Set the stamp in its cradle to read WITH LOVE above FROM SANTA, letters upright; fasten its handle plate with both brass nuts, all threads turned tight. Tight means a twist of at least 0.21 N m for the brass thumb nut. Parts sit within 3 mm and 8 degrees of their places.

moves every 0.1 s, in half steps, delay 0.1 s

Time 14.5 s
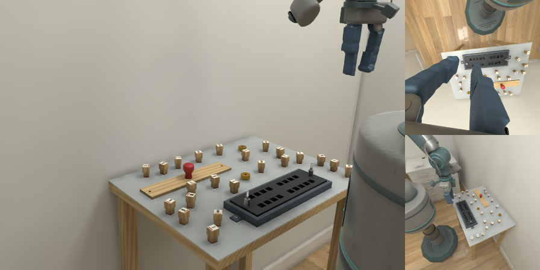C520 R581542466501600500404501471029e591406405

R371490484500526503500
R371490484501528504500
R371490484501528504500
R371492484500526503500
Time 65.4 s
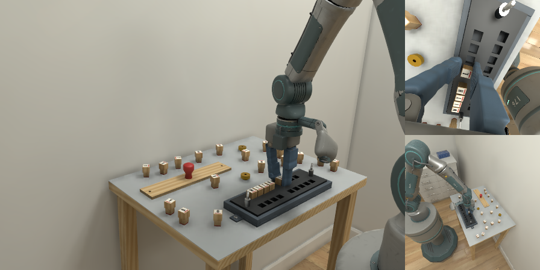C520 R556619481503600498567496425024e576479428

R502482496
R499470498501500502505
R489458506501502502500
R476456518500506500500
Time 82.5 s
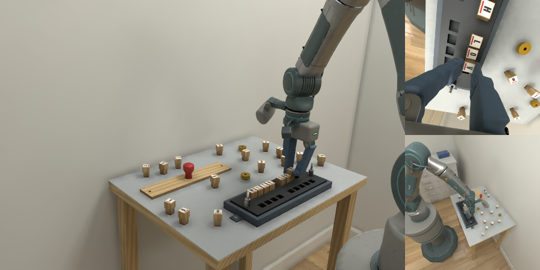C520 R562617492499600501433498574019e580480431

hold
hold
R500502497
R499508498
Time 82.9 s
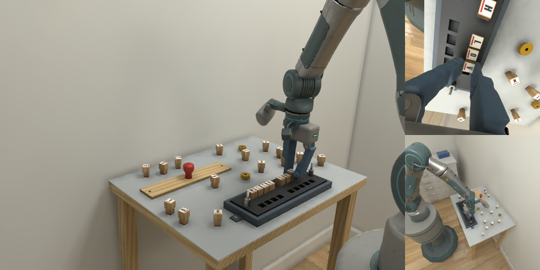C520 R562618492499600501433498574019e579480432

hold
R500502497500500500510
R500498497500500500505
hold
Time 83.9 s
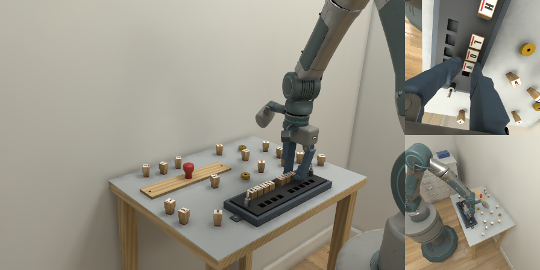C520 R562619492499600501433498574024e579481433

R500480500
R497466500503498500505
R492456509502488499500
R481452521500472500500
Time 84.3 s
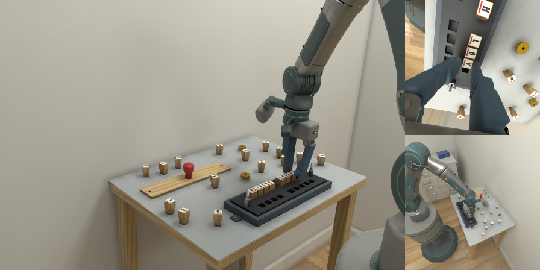C520 R561615492499600502432498573029e580480431

R460460554499444498500
R441470578499416498500
R429484595499398498500
R425492598500394500500
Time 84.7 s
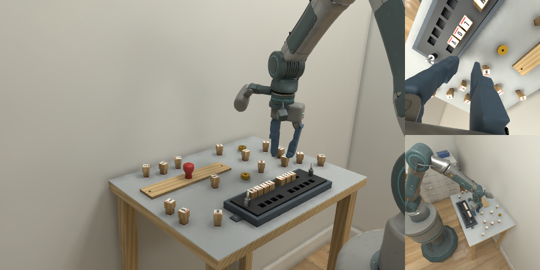C520 R552607505500600500406500535029e577482433

R429500595500396500500
R434506586500404500500
R448516571501422502500
R461522551503444500500
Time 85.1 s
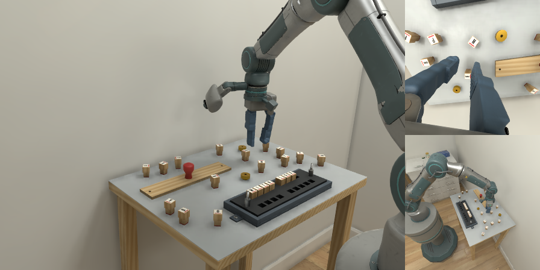C520 R537608525501600499407500464029e568495447

R479522528503468500500
R492520509
hold
R502504496
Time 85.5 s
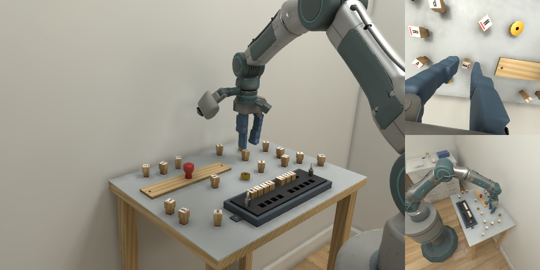C520 R533613531501600499416501446029e564503453

hold
hold
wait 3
R500508497
R502520499
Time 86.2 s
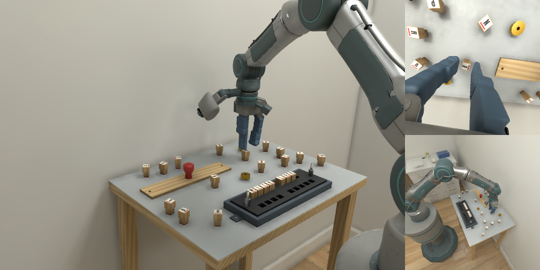C520 R533614531501600500416501446029e565503453

R502530499
R503530500
R504522499
R504512499
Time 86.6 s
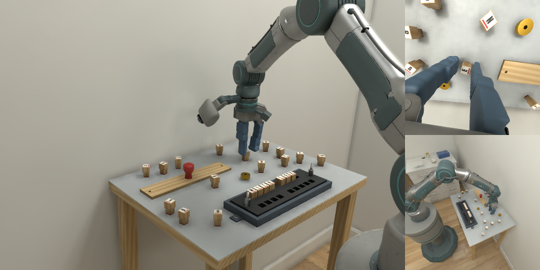C520 R534620531501600500416500446029e564506455

R502502499
hold
R502498499500500500471
hold
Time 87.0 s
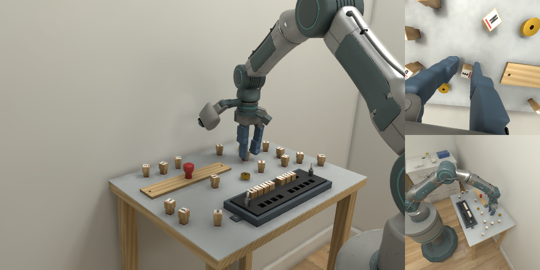C520 R534622531501600500416500446029e564507456

hold
hold
hold
hold
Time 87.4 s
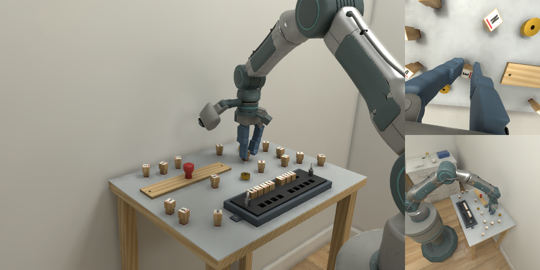C520 R534622531501600499416500446019e564507456

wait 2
R500482497
R499466496
R499448496
R504442492500494500500
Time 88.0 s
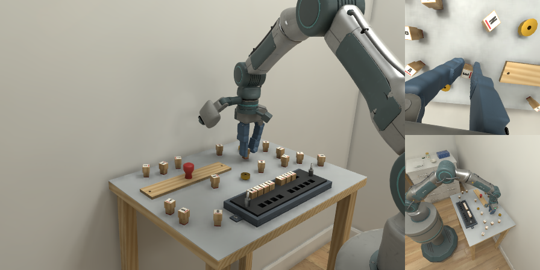C520 R534619531501600500416500446019e564505455

R521446475500470500500
R540456453500444500500
R557466433498420501500
R569474422498404501500
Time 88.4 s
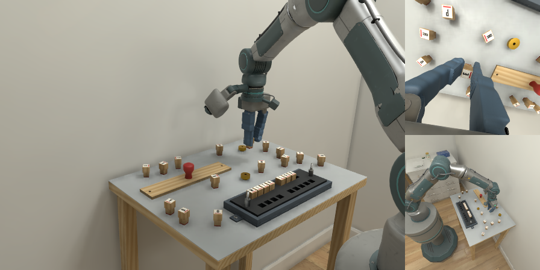C520 R538609526500600500429500430019e568497449

R574484415497396500500
R576490414497396500500
R574496415496396498500
R572500419498400497500
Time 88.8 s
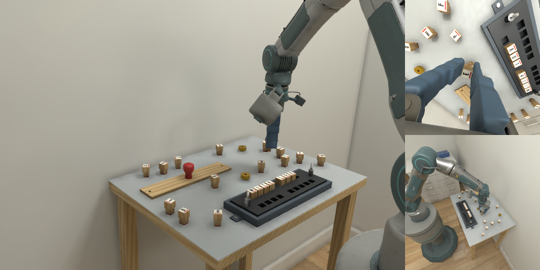C520 R553605510500600499493499400019e576484437

R565506427498410497500
R554514438498426497500
R538524457499448498500
R521532475499470498500
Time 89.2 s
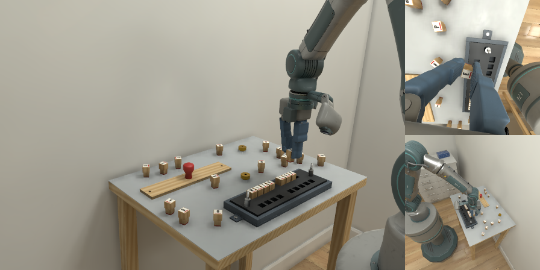C520 R567607495501600498555498417019e582478428

R509530488499486498500
R504522495
R500510497
R500502497
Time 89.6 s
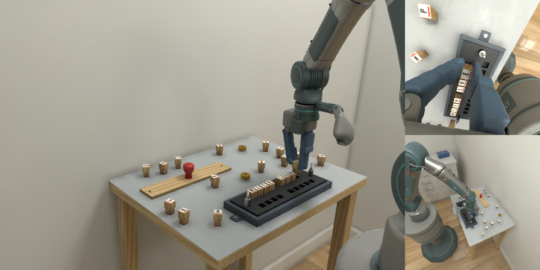C520 R569613492502600497567496426019e583479430

hold
R500498497
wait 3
R500502497
R499506498
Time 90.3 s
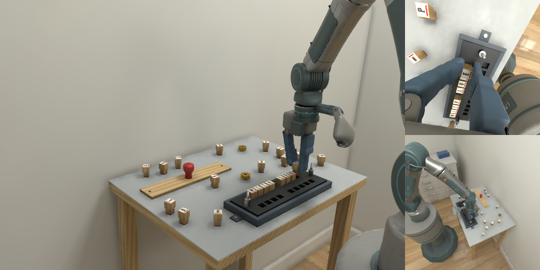C520 R569614492502600497567497426019e583479430

R499506498
R500504497
R500504497
R500506497
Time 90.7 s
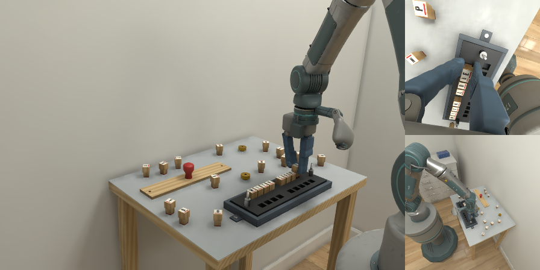C520 R569615492502600497567496426019e582480432

R502508499
R500510497
R500506497
hold
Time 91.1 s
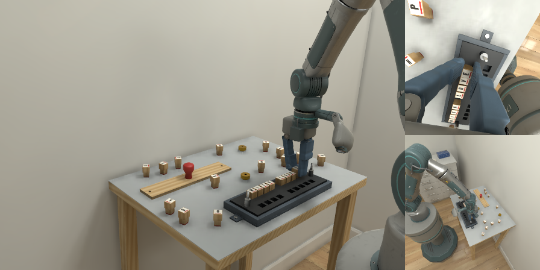C520 R569618492502600497567497426019e582481433

hold
R500502497
R500506497
hold
R500500497500500500510
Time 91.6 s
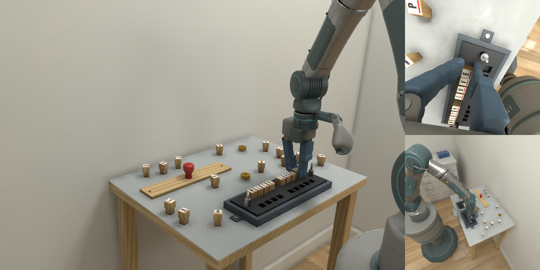C520 R569619492502600498567497426019e582481434

R500498497500500500505
hold
hold
hold
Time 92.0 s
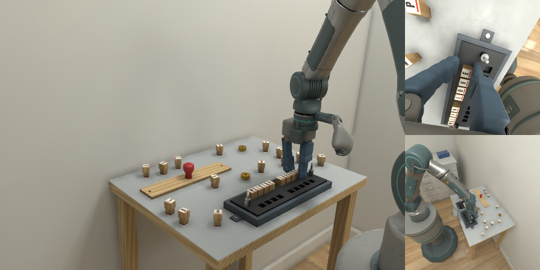C520 R569619492502600497567496426029e582482434

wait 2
R500496497
R502492496
R502482496
R500468497500500500505
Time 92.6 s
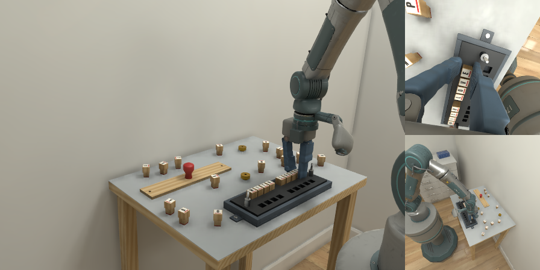C520 R570619492502600497567496426024e582481434

R500450500500502500500
R502438506501506502500
R510444530503520500500
R517458560503536500500
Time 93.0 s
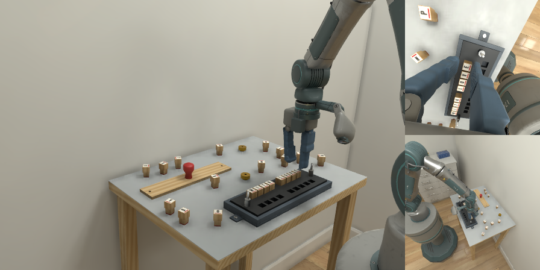C520 R570610492502600497565497424029e583478428

R527480590500554500500
R531494606501566502500
R531508606503566500500
R529518593503560500500
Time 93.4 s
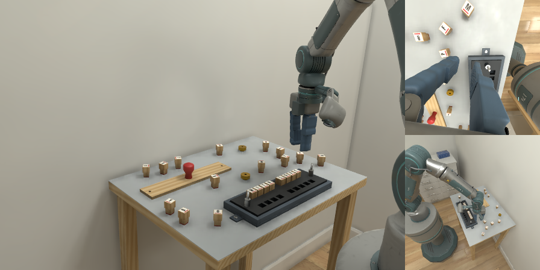C520 R575605510501600498534497406029e586482436

R522528573503546500500
R515532551504532499500
R508528524504516499500
R502520506503506500500
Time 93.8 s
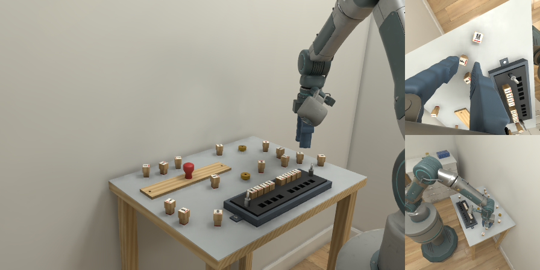C520 R580610526501600498500498400029e587492448

R500510497
R500502497
hold
hold
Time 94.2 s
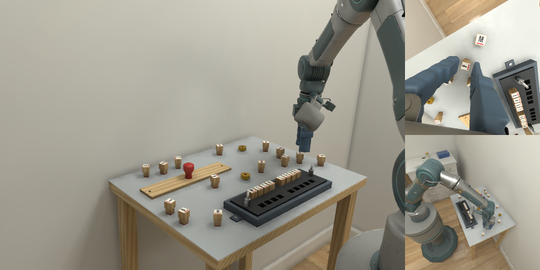C520 R580614527500600499497499400029e587494450

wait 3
R500510497
R500522500
R500530500
R500528500
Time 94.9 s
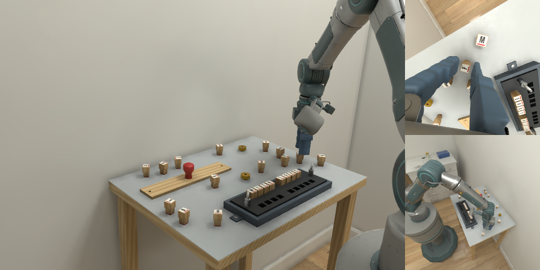C520 R580617527500600499497499400029e587495451

R500522500
R501512502
R501504502
hold
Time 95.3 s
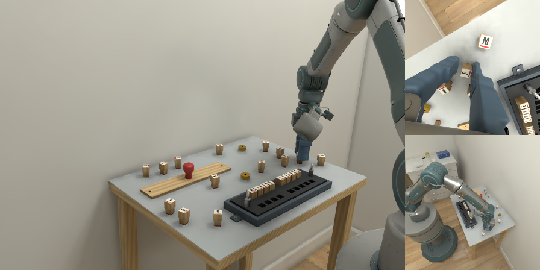C520 R580621528500600499497499400029e587498454

hold
R500498497500500500471
hold
hold
hold
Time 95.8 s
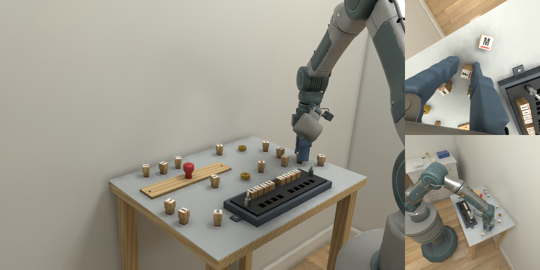C520 R580622528500600499497499400024e587498454

hold
hold
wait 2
R499482498
R499466498
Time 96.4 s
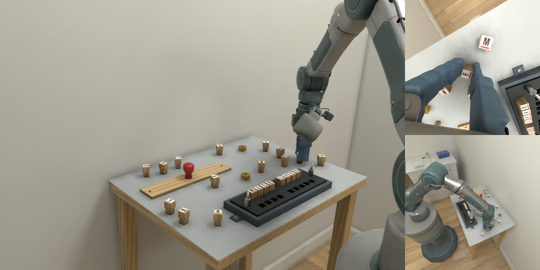C520 R580622528500600499497499400019e587498454

R499450496
R497444490500498500500
R485448466500492500500
R469460441500484500500
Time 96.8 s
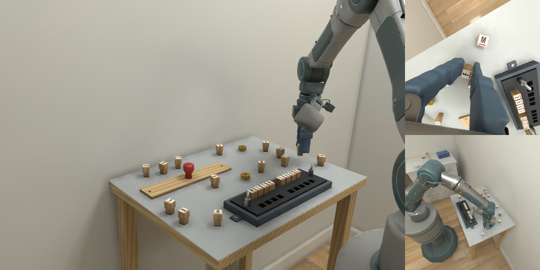C520 R580613528500600499498499400019e587494450

R455470412499476498500
R445478396499470498500
R442484388497470500500
R444488387497470502500
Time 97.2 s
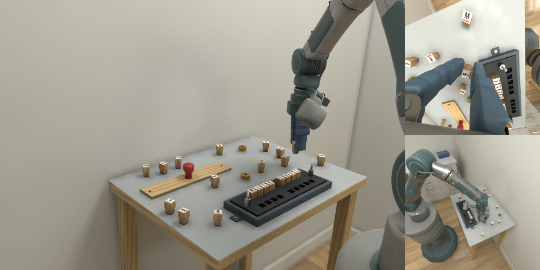C520 R571607512501600500514500401019e584484438

R444492387497468502500
R443494386497468500500
R440496385497468500500
R441498387497468500500
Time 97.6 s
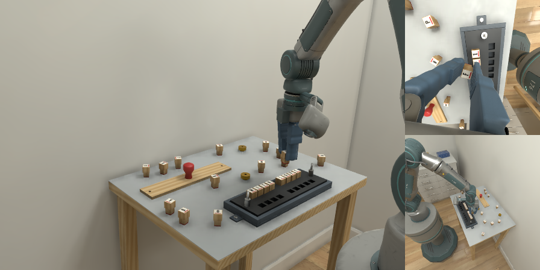C520 R559605488501600499536499407019e580476423

R442502388497470500500
R443504390497470500500
R448508399497472502500
R456512413497476502500
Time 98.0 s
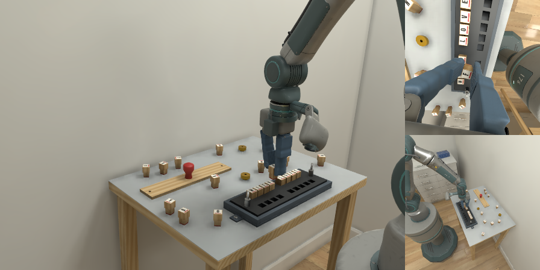C520 R547606466503600499555498417019e577471411

R469520438498484501500
R481528461498490501500
R491528484498494501500
R498522494
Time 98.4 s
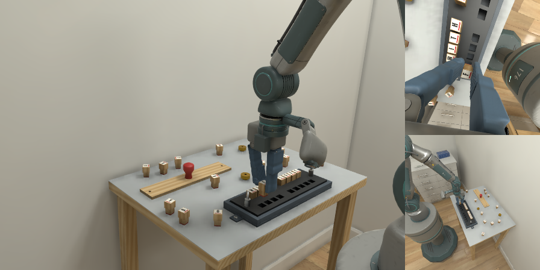C520 R540610452503600499566497425019e574470407

R500510497
R502502499
R500498500
hold
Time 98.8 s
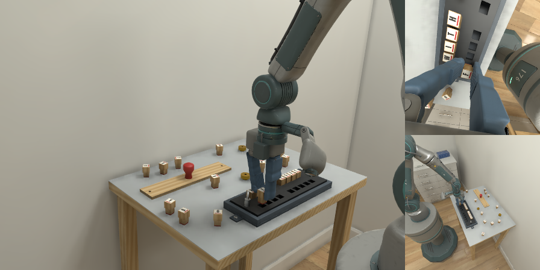C520 R540614451502600498567497426019e572471409

hold
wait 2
R502502499
R502506499
R502508499
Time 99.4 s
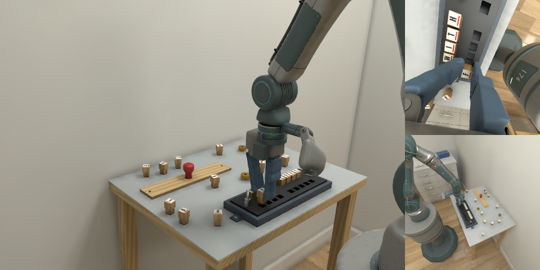C520 R540614451502600498567497426019e572472409

R502506499
R502506499
R502506499
R500508497
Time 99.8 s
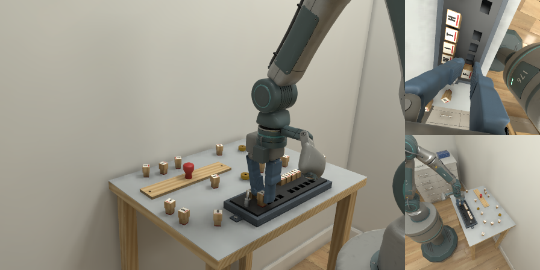C520 R540616452502600498567497426019e571472411

R500510497
hold
hold
hold
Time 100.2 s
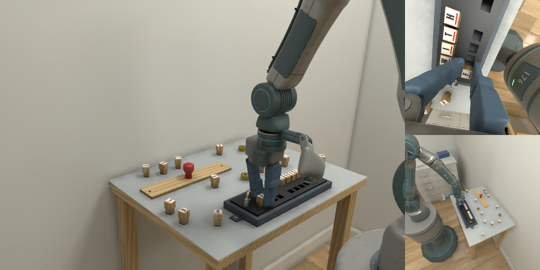C520 R540618451502600498567497426019e569473412

R502502499
R500506500
R500506500
R502502499500500500510
R502500499500500500505
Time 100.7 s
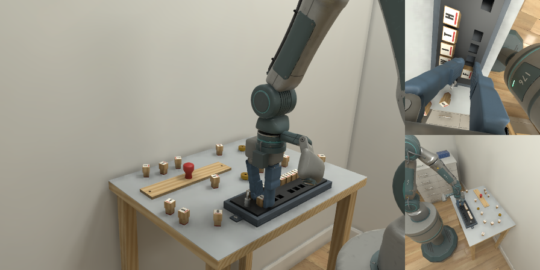C520 R540619452502600498567497426019e569474413

hold
R499498498
hold
R502494496
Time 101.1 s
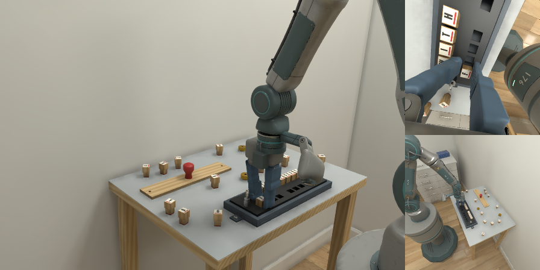C520 R540619452502600498567497426024e569474413

R503492498
R503480498
R503468500500502500505
R504458512500508500500
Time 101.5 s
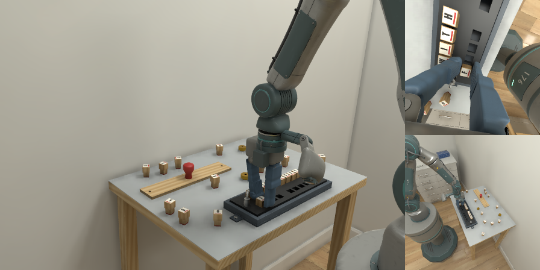C520 R540618451502600498567497426024e570473412

R508458534500518500500
R516466568500536500500
R524474599501550502500
R530482617503560500500
